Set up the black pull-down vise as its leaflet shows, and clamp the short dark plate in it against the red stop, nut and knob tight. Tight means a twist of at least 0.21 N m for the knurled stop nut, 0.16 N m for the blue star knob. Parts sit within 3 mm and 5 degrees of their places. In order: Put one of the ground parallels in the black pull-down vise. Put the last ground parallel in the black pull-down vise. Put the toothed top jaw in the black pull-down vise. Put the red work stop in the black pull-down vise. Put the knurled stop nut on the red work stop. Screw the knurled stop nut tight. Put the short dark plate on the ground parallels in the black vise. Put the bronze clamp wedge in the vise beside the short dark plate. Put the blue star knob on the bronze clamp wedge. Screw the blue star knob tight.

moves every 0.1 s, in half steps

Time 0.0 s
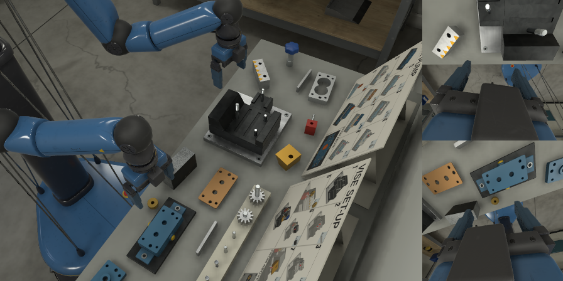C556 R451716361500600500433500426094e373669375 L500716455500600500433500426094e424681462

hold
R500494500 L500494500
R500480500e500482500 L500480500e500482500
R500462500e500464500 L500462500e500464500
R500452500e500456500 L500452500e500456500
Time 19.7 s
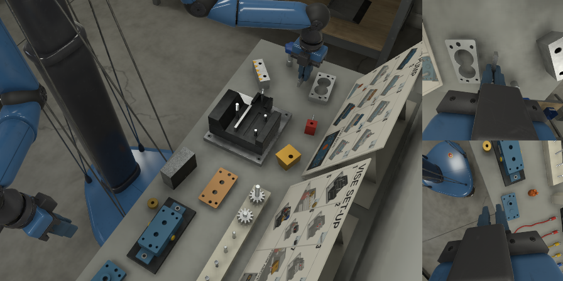C556 R407708334533593513574483435017e377673402 L560738471500600500418500557008e481665479

L500470500
L500484500
hold
hold
L500484498
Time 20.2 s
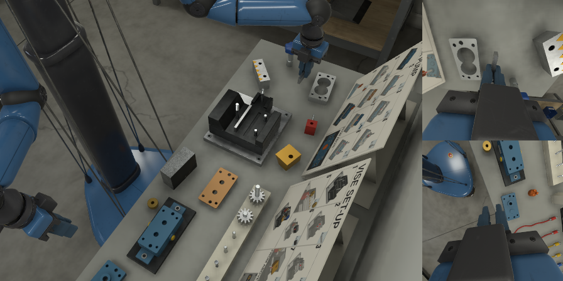C556 R407708334533593513574483435017e377673402 L559733471499600500418500557008e481666479

L495464492
L482442479
L467432466500498500500
L452438445
L439452430500498500500
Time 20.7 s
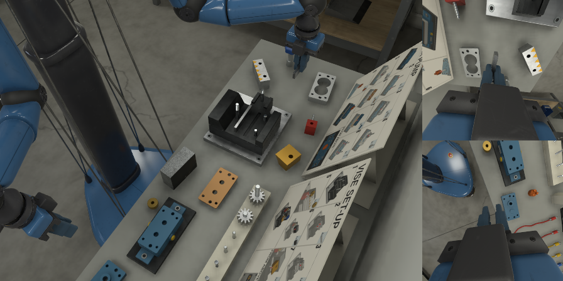C556 R407708334533593513574483435017e377673402 L551718461501600500417501556008e474668477

L430470421
L426484415500498502500
L425494413500496502500
L425498413
L425502413498498500500
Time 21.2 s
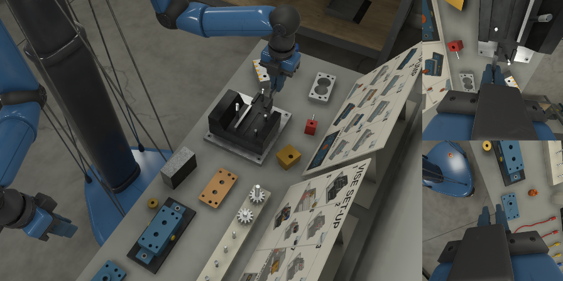C556 R407708333533593513574483435017e377673402 L533715440500600500416500554008e462671474

L426506415498496500500
L430516421
L439528428
L452540447498498502500
L469546466
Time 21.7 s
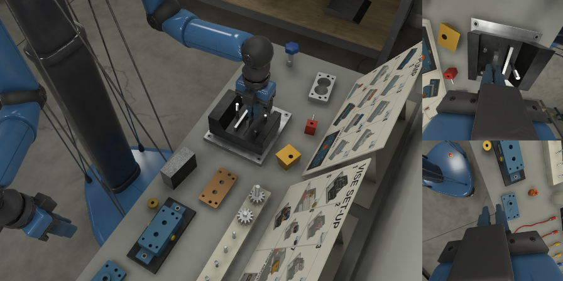C556 R407708333533593513574483435017e377673402 L515722420500600500414500552008e456672473

L485536481
L493522492500500500500
hold
hold
hold
L500502502
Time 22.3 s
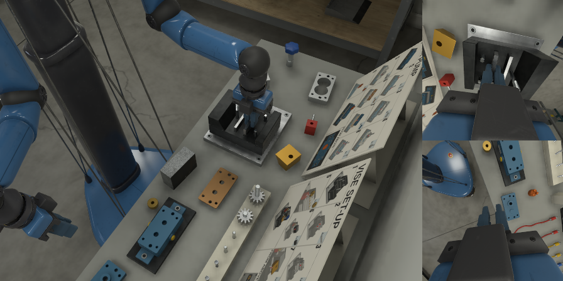C556 R407708334533593513574483435017e377673402 L514726418500600500414500552008e456672473

L500504502
L500508502
L500510502
L500508502
L500508500
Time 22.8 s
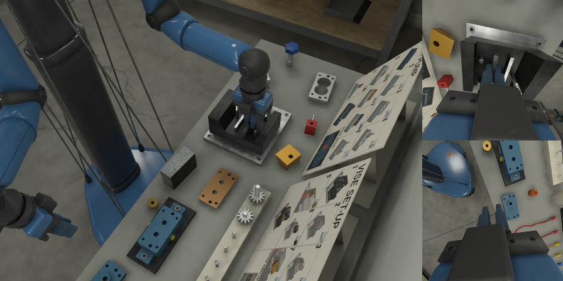C556 R407708334533593513574483435017e377673402 L514729419500600500414500552008e456672473

L498506500
L500506500
hold
hold
L500502500500500500514
L500502500500500500509
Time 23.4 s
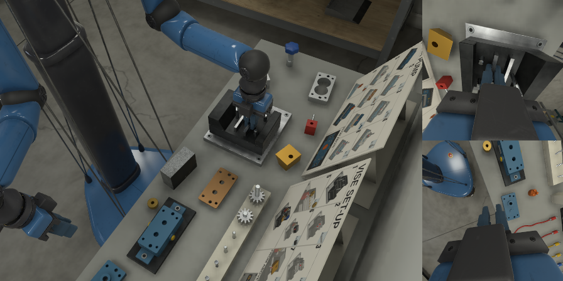C556 R407708334533593513574483435017e377672402 L514730419499600499414500552008e456672473

hold
hold
hold
hold
hold
hold
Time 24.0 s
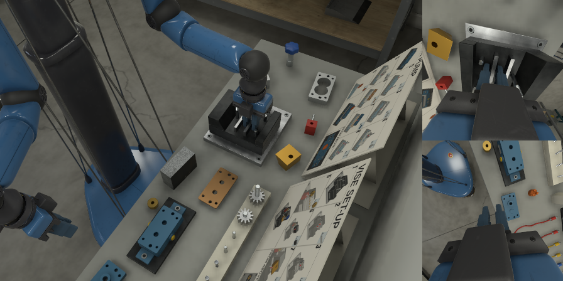C556 R407708334533593513574483435017e377673402 L514730419499600499414500552017e456672473

L500484502
L500468506502498500500
L503452520502494500500
L507440536500488500534
L513446561500478500500
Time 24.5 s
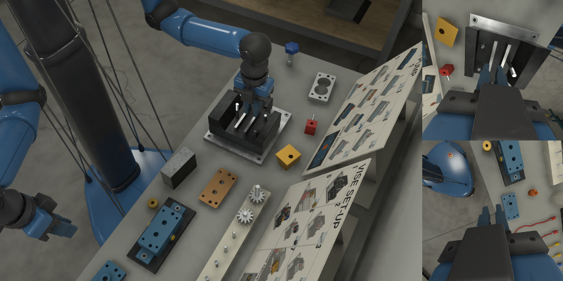C556 R407708333533593513574483435017e377673402 L515718425500600500411500546017e455672475

L516462583502472500500
L517482597502468500500
L520498605500464500500
L520504609500462500500
L520506609502462500500
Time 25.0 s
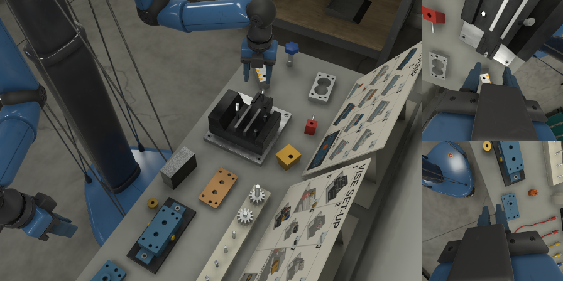C556 R407708334533593513574483435017e377673402 L520715452500600499401500514051e448673481

L520512607502464500500
L521518601502466500500
L519530591502468500500
L514542579502472500500
L510550557502482500500
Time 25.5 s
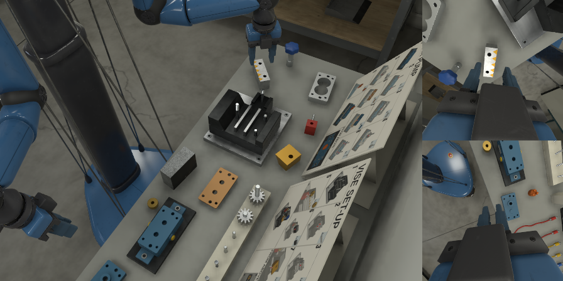C556 R407708334533593513574483435017e377673402 L525722475500600500401500487051e446673482

L507548536502490500500
L503536516502494500500
L500520504
L500508502
hold
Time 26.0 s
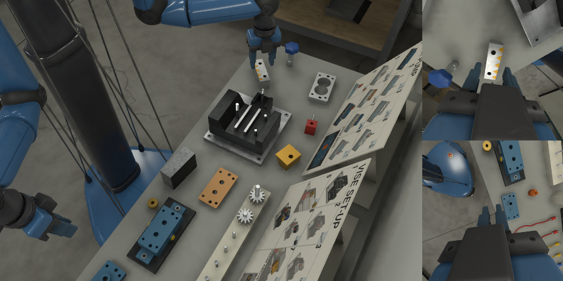C556 R407708333533593513574483435017e377673402 L526730480500600500402500482051e446673482

hold
L500510500
L500522498
L500534498498500498500
L500540498
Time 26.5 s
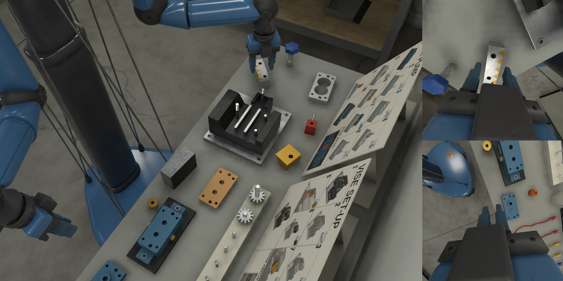C556 R407708334533593513574483435017e377673402 L526736479500600500402500482051e446673482

L500532500
L500518500
L500508500
hold
hold
L500500500500498500460
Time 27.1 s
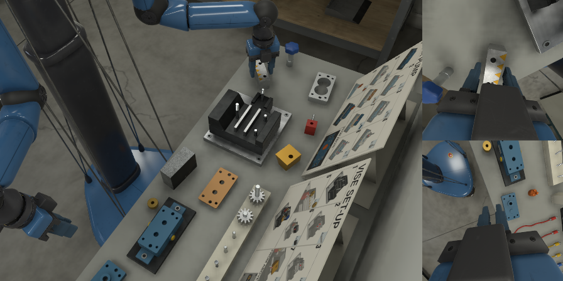C556 R407708334533593513574483435017e377673402 L526739479500600500402500482051e446673482

L500500500500498500460
L500500500500500500460
L500498500500500500460
L500498500500500500466
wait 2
L500492500
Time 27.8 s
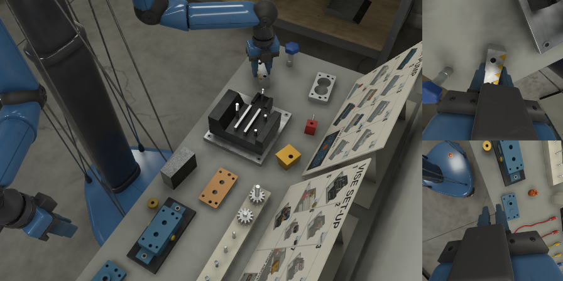C556 R407708334533593513574483435017e377673402 L526739479500600500402500481033e446673482

L500482500
L500464500
L500450500
L500448500
L498458500
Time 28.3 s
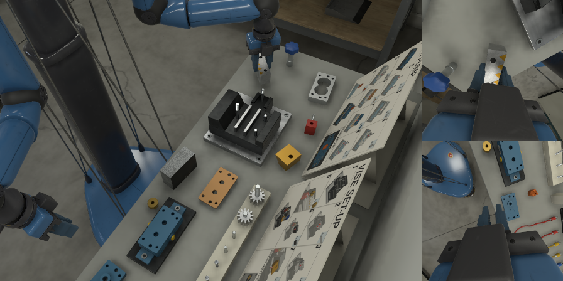C556 R407708334533593513574483435017e377673402 L526733479500600500402500481033e446673482

L500476500
L500490500
hold
hold
L498476500
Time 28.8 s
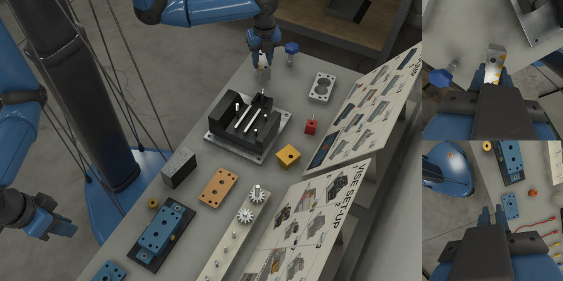C556 R407708334533593513574483435017e377673402 L526729479500600500402500481033e446673482

L498456498500502500500
L499432490500504500500
L496418476500508500500
L494418452500516500500
L493432428500522500500
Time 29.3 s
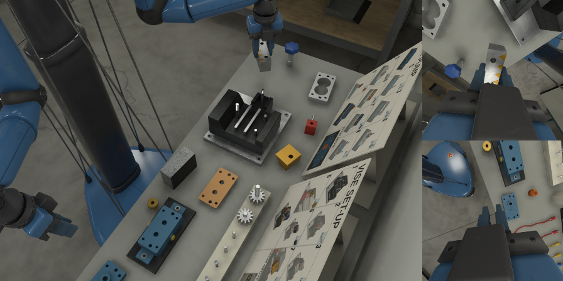C556 R407708334533593513574483435017e377673402 L525713474500600500401500488033e448673482

L491454408500530500500
L488472397500536500500
L486484389500538500500
L488490389498538500500
L488494389498538500500
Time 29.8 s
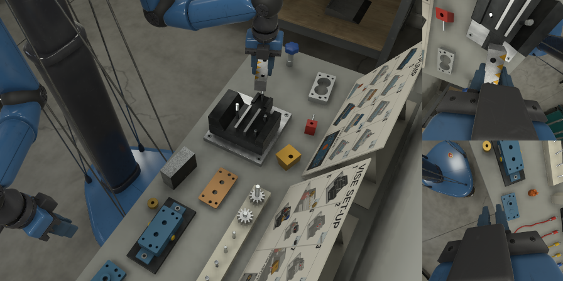C556 R407708333533594513574483435017e377673402 L522707446500600500402500521033e454672479

L488496389498536500500
L488504395498536500500
L489512407500532500500
L491524428500524500500
L493530454498516500500
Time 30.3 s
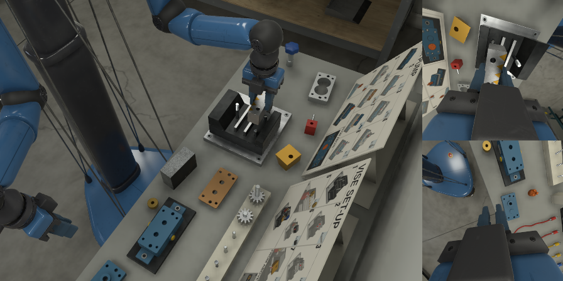C556 R407708333533593513574483435017e377673402 L520711420500600501413499549033e460671470

L494526478498508500500
L497512492
L498502500
hold
hold
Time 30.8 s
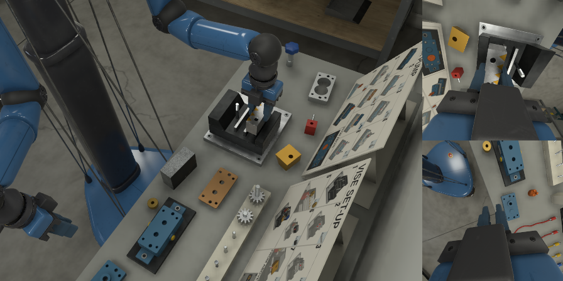C556 R407708334533593513574483435017e377673402 L519717418499600500414500552033e460670470

hold
L500492500
hold
L500490500
hold
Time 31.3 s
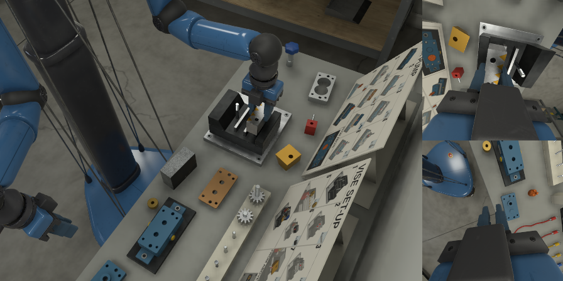C556 R407708333533593513574483435017e377673402 L520716417499600500414500552033e460670470

R498498500
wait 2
L498494502
L498498502
L498502502
L498504502
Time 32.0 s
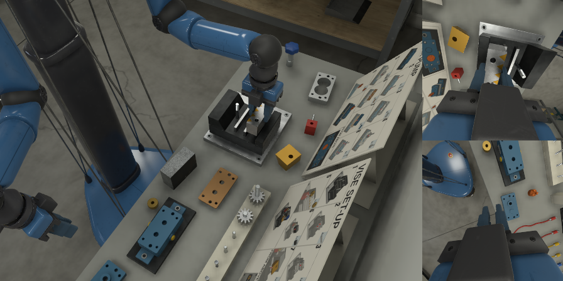C556 R407708333533593513574483435017e377673402 L520718418500600500414500552033e460671470

L496504502
L498504502
L498502500
L498498502
hold
